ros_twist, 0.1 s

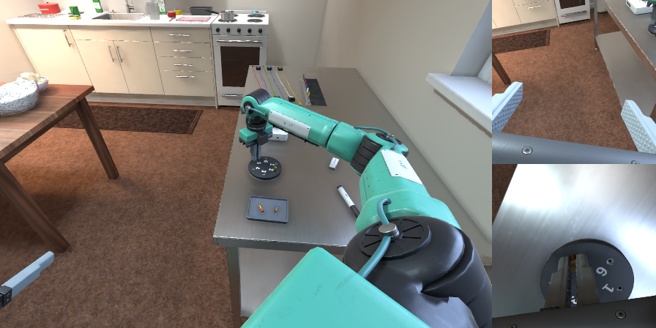R 591 -581 40, 0 -1 -100, -13 -99 1, 7. L 535 53 233, 58 -72 -38, -82 -50 -29, 110. Camera 115 -62 586, 55 -54 -64, -70 -71 0

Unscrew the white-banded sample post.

right_twist: {linear: {x: 0.000, y: 0.002, z: -0.004}, angular: {x: -0.04, y: 0.03, z: 2.05}}
right_gripper: {position: 0.004}
left_twist: {linear: {x: 0.000, y: 0.000, z: 0.000}, angular: {x: 0.00, y: 0.00, z: 0.00}}
left_gripper: {position: 0.110}
